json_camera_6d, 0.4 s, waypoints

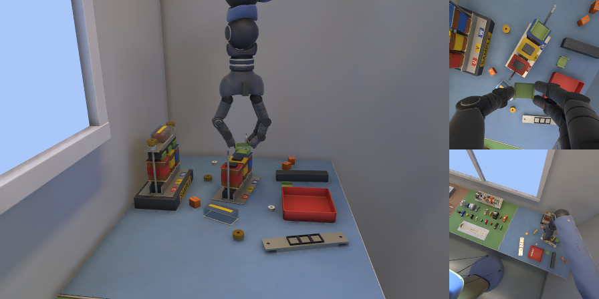R 44 -28 924, 1 94 34, 99 -7 14, 35, tips 0 -29 176, 15 28 178, -15 28 178. Base. Camera 1322, -1 -94 -34
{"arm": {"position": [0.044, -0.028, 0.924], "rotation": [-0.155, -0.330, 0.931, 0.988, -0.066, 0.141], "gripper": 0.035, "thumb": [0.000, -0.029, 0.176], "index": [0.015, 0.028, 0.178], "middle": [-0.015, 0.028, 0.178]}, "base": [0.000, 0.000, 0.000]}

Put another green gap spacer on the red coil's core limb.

{"arm": {"position": [0.030, -0.035, 0.948], "rotation": [0.134, -0.341, 0.930, 0.991, 0.033, -0.130], "gripper": 0.020, "thumb": [0.000, -0.016, 0.172], "index": [0.015, 0.018, 0.175], "middle": [-0.015, 0.018, 0.175]}, "base": [0.000, 0.000, 0.000]}
